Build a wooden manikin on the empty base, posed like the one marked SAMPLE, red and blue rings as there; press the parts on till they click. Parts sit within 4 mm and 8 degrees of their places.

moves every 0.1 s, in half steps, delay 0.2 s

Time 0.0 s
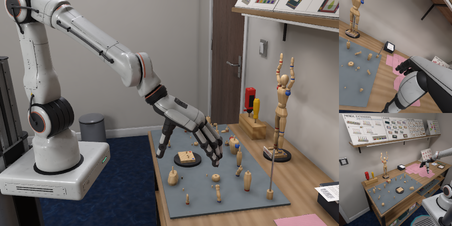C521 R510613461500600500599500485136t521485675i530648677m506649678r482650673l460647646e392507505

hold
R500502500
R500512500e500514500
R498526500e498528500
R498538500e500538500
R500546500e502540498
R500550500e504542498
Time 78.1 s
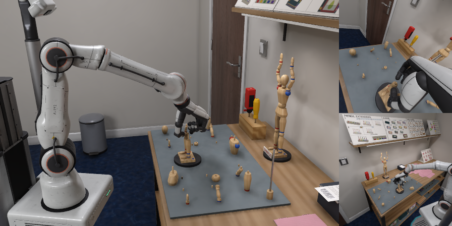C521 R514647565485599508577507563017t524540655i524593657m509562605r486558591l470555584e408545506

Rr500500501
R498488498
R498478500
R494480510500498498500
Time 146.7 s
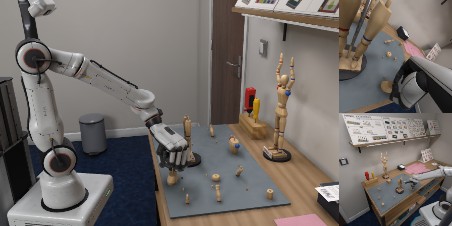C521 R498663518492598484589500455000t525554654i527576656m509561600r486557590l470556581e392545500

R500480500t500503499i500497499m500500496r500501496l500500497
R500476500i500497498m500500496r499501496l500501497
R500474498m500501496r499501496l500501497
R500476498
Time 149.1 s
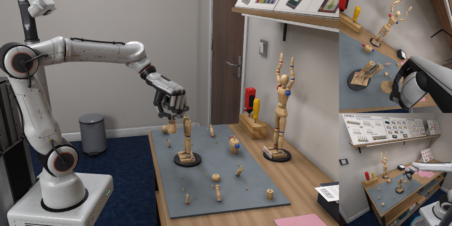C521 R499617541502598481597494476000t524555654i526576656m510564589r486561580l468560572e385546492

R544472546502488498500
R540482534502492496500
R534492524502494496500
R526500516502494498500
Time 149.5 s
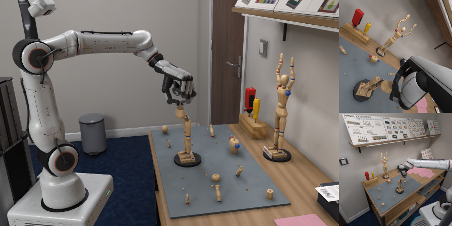C521 R509608555505598480599493487000t525555654i527576656m510564589r486561580l468560572e394545499

R512508506502496498500
R502512500
R498508498t501507497i500493496
Rt501504499i500496498m500501499r500501499
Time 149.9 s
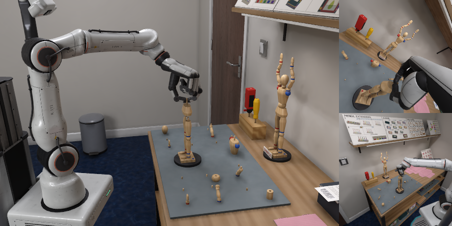C521 R514608559506598481599492491000t525555654i527576656m510564589r486561580l468560572e398545502

Rt501503499
Ri501497498m500500501r499500500
Rr500499501l501499501
R500500496500494500500
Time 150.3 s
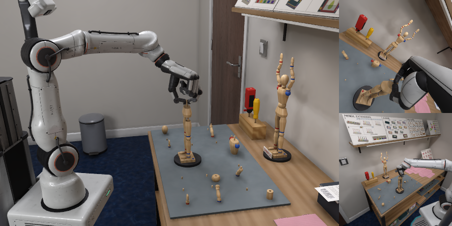C521 R514609559507598481599491491000t525554655i527576657m510564589r486561579l468560572e397545502

R502502496498490500500
Rt501504498i501496498
Rt501505498i501495498
Rt501504498i500496498
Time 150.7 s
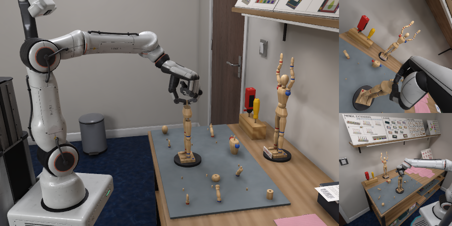C521 R515610559508598481599491495000t525554655i527576657m509564590r486560580l469559573e397545502

hold
hold
R498500496500498500500
R496502496498496500500
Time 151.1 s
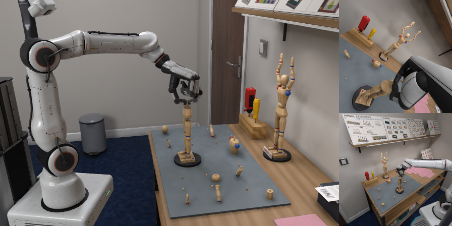C521 R515610559508598481599491495000t525554654i526576657m510564590r486560580l469559573e397545502

R496504498498496498500
R498506500
R500506498
R500508496
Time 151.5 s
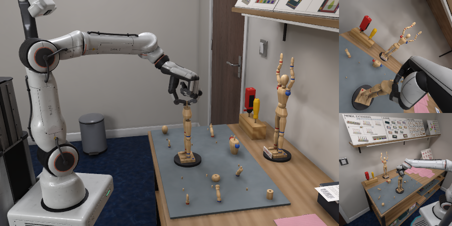C521 R514611559509598480600491497000t525554654i526576657m510564590r486560580l469559573e396545501

hold
R498500498
hold
hold
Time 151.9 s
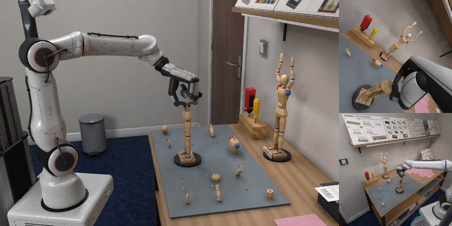C521 R515613559509598480600490498000t525554654i526576657m510564590r486560580l469559573e396545501

R500500498
R500504498
hold
R498502498t500503499i501497498
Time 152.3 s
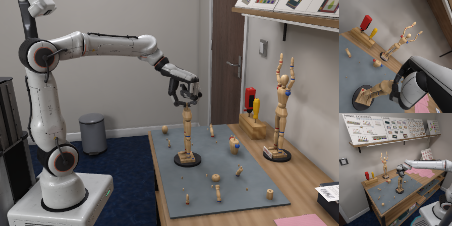C521 R515613559509598480599490498000t525554654i526576657m510564590r486560580l469559573e396545501

Rt500501500i500499500
Rt500499500i500501500
Rt500498500
Rt500498500i500502500
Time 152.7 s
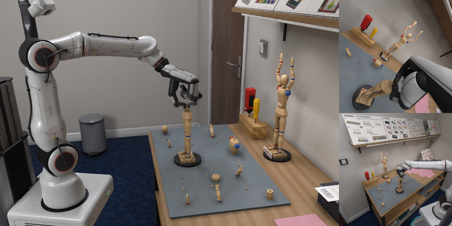C521 R514613559509598480600490498000t525554655i526577657m510564590r486560580l469559573e396545501

Rt500498500i499502500
Rt500495500i499507500m500499502r500499502l500499502
Rt500493500i499509499m500498507r500498506l501498505
Rt500496500m499500508l500499504
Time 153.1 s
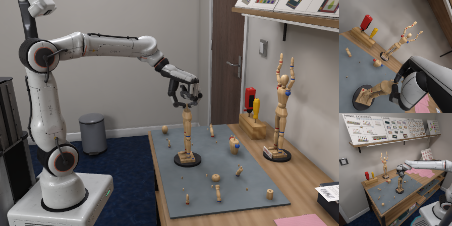C521 R514613559509598480600490498000t525551655i526579657m510564590r486560580l469559573e396545501

Rt500498500m499500509r500496505l502497505
Rm500500503r500497505l501497504
Rm500500503l501498504
Ri500499500m500500503r500500503
